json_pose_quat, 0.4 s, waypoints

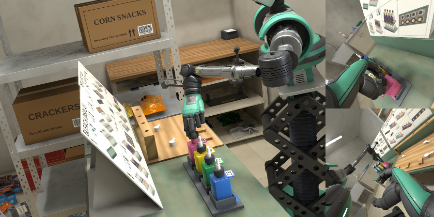R 197 -5 183, -59 80 -1, 81 59 -1, 51, tips 15 14 124, 24 80 126, 6 80 125, -10 40 66, -21 39 60. L 400 448 140, -4 3 -100, -4 -100 -3, 25, tips 15 -23 124, 24 -62 125, 6 -64 126, -10 -43 56, -22 -42 51. Base. Camera 200 1676 707, 22 -91 -34, -97 -17 -17
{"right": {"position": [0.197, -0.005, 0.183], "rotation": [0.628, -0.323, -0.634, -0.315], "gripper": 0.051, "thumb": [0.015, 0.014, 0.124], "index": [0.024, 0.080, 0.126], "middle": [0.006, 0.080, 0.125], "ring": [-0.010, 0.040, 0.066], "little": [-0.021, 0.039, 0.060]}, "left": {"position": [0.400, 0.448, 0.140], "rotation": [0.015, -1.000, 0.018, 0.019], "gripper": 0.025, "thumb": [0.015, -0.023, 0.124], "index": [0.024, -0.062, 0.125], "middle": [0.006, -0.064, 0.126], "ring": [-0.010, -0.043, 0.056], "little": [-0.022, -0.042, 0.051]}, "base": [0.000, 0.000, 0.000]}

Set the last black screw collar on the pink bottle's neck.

{"right": {"thumb": [0.015, 0.013, 0.124], "middle": [0.006, 0.079, 0.125]}, "left": {"position": [0.402, 0.448, 0.132], "rotation": [0.015, -0.999, 0.019, 0.029], "gripper": 0.010, "thumb": [0.016, -0.040, 0.120], "index": [0.023, -0.054, 0.123], "middle": [0.006, -0.055, 0.122]}}
